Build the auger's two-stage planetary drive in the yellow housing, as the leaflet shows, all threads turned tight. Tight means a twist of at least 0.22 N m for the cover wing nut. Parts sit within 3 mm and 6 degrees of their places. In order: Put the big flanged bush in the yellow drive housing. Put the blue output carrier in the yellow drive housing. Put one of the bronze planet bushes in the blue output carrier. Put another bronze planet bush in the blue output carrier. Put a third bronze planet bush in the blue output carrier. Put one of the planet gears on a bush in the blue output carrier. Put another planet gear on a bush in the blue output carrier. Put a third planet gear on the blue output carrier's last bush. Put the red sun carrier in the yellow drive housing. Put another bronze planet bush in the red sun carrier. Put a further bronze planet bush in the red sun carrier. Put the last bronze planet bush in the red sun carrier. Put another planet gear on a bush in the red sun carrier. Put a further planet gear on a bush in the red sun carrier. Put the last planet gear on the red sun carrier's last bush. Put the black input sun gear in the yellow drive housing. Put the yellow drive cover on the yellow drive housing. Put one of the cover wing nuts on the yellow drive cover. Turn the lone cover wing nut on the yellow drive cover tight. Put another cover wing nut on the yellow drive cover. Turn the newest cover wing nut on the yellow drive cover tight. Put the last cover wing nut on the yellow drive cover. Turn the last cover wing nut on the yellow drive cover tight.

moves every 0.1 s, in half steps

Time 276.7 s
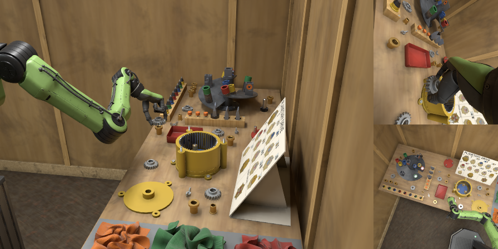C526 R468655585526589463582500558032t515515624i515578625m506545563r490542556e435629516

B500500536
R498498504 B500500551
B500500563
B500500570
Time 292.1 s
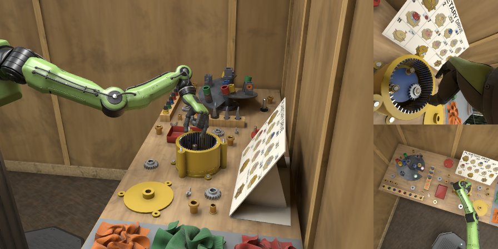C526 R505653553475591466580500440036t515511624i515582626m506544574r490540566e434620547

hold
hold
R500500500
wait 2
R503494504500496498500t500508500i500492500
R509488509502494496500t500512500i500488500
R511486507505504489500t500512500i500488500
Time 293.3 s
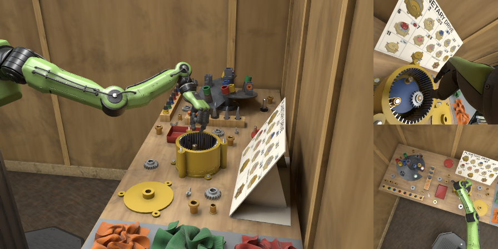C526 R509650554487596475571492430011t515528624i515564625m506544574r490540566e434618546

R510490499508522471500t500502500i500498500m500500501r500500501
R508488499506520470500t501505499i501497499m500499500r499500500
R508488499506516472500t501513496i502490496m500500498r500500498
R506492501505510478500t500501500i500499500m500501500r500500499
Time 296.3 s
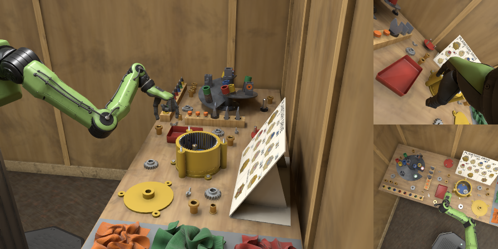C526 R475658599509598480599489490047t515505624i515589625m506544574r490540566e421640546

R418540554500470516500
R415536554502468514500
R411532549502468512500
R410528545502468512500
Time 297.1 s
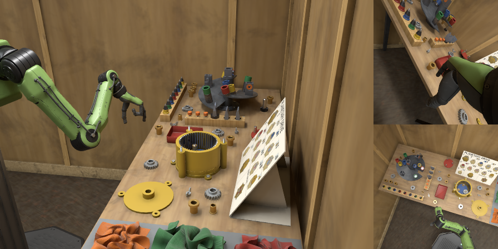C526 R436669616499599486593506536047t515505624i515589625m506544574r490540566e401658552

R406506528507470511500
R417504522507474509500
R433500516507480507500
R452500512505486505500
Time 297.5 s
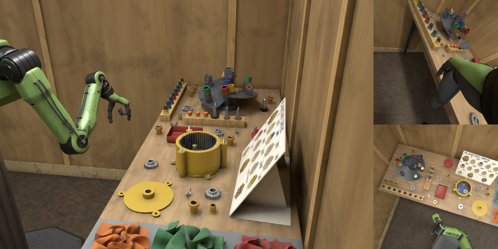C526 R420670620495599491585509552047t515505624i515589625m506544574r490540566e389664555

R475500507
hold
hold
R500500502
R500500502500500500500
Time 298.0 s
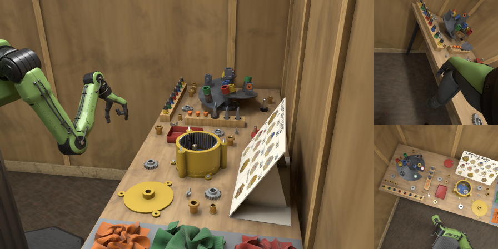C526 R418670621495599491584509554047t515505624i515589625m506544574r490540566e387665555

hold
B502500501
B508500504
R500500500 B517500509
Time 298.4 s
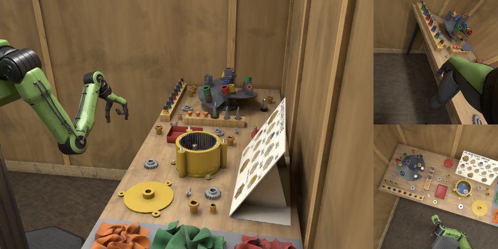C526 R418669622495599491583509554047t515505624i515589625m506544574r490540566e388665557

B527500515
B536501520
B543501525
R499500504 B550501528
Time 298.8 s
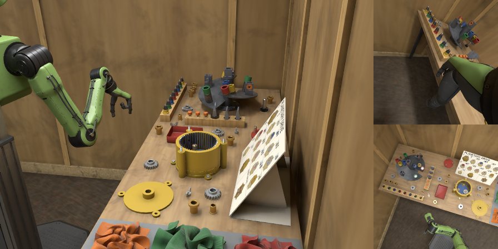C526 R421670641495599491580509559047t515505624i515589625m506544574r490540566e394665574

B556502530
B562502534
B566502536
B570502537
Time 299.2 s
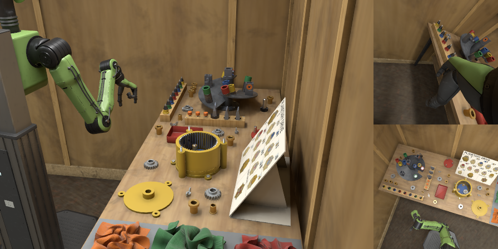C526 R423670674496599491574509567047t515505624i515589625m506544574r490540566e402665605

B571503539
B572503540
B571503538
B569502536
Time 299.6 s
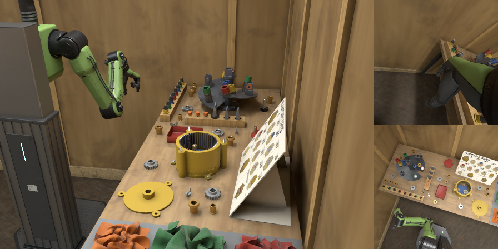C526 R421670715497599490566509575047t515505624i515589625m506544574r490540566e409665643

B565502535
B561502534
B556502531
B550502527
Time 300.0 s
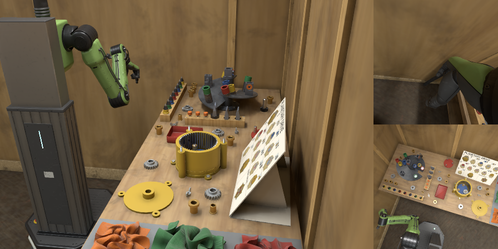C526 R415670749498599490558510581047t515505624i515589625m506544574r490540566e411665676

B543501523
B535501518
R501498496 B526501513
B517501509
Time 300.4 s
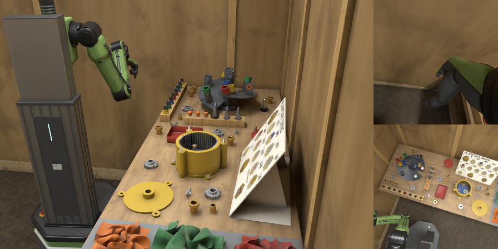C526 R411670769499599489553510584047t515505624i515589625m506544574r490540566e410665696

B508500504
hold
hold
R514500502500506500500 B500500500
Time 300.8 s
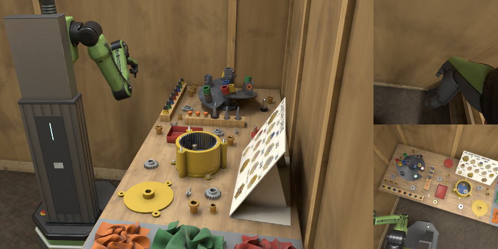C526 R410669771499599490553509585047t515505624i515589625m506544574r490540566e410665698

R529504508500514498500
R551504513501524496500
R565504514501532496500
R575500514503536494500
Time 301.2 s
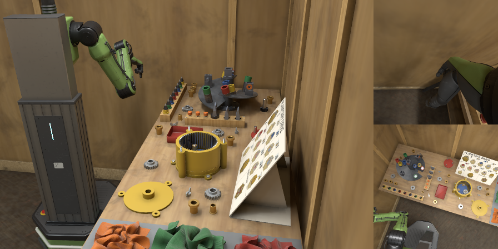C526 R420670773499599490566508575047t515505624i515589625m506544574r490540566e417662700

R581498512505536493500
R586494509505538493500
R586492507507538493500
R586488505507536491500
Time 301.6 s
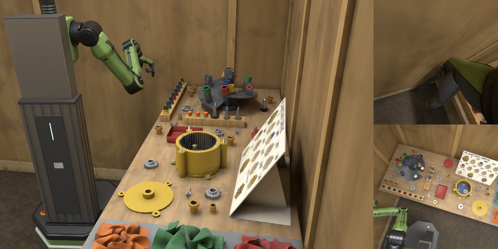C526 R437670776501600494584502554047t515505624i515589625m506544574r490540566e428656701

R586484503509536491500
R587480501509536491500
R585478499511536489500
R585476495511534489500
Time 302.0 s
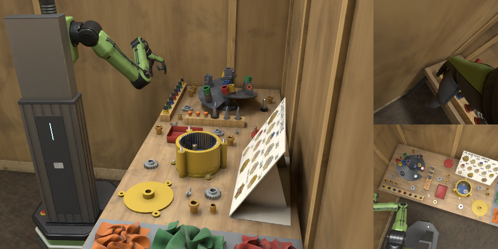C526 R455666777507600499595494530047t515505624i515589625m506544574r490540566e437649702

R586474493511534489500
R586470491513534490500
R584466489514534488500
R583464484514534488500
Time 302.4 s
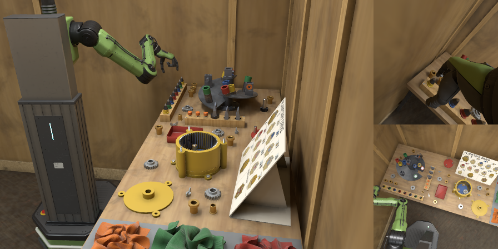C526 R474660776515599506599485505047t515505624i515589625m506544574r490540566e445641701

R581464482516534488500
R575470483515534490500
R567482484515534494500
R556498485514534498500
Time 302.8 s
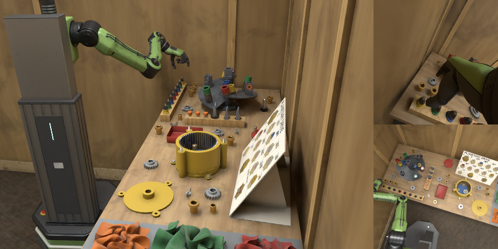C526 R490654773523597512595480478047t515505624i515589625m506544574r490540566e450634702

R548512486514534502500
R542520483514536504500
R539522481514536504500
R537522481512536502500
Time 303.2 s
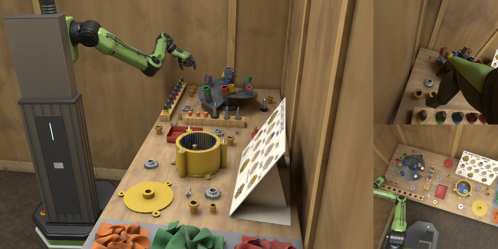C526 R500658770525596515586485452047t515505624i515589625m506544574r490540566e451633704

R537522479512536502500
R535522478512536502500
R533522476510536501500
R530522474510536499500
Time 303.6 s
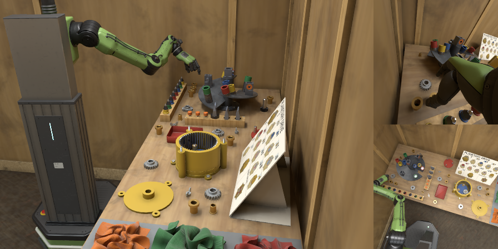C526 R507662766527595516571492430047t515505624i515589625m506544574r490540566e450632707

R528524471510536499500
R526524471510538499500
R524524471508536499500
R520524470506534499500
